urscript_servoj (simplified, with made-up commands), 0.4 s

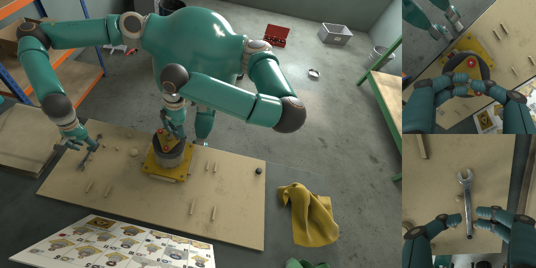R joints 78 80 -62 111 -92 82 -41, 460 -302 54, 0 1 -100, 1 -100 -1, 22, tips 0 -20 130, 12 19 131, -12 19 131. L joints 112 45 -66 113 -78 96 142, 383 22 193, -1 0 -100, 67 74 0, 2, tips 0 11 129, 12 -8 131, -12 -9 131. Torso joints 429. Base. Camera 774 139 766, -59 -4 -81, -23 97 12
right: servoj([1.3661, 1.4039, -1.0766, 1.9392, -1.6060, 1.4328, -0.7151])
right: rq_move(210)
right: set_thumb([0.000, -0.020, 0.130])
right: set_index([0.012, 0.019, 0.131])
right: set_middle([-0.012, 0.019, 0.131])
left: servoj([1.9622, 0.7855, -1.1591, 1.9748, -1.3528, 1.6704, 2.4724])
left: rq_move(251)
left: set_thumb([0.000, 0.011, 0.129])
left: set_index([0.012, -0.008, 0.131])
left: set_middle([-0.012, -0.009, 0.131])
set_torso([0.429])
set_base([0.000, 0.000, 0.0000])

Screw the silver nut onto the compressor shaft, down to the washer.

right: servoj([1.3654, 1.4044, -1.0764, 1.9392, -1.6055, 1.4316, -0.7160])
right: rq_move(209)
right: set_thumb([0.000, -0.021, 0.130])
left: servoj([1.9678, 0.7473, -1.1750, 1.9317, -1.3766, 1.6634, 2.4901])
left: rq_move(255)
left: set_thumb([0.000, 0.007, 0.127])
left: set_index([0.012, -0.004, 0.129])
left: set_middle([-0.012, -0.005, 0.128])
set_base([0.000, 0.000, 0.0001])
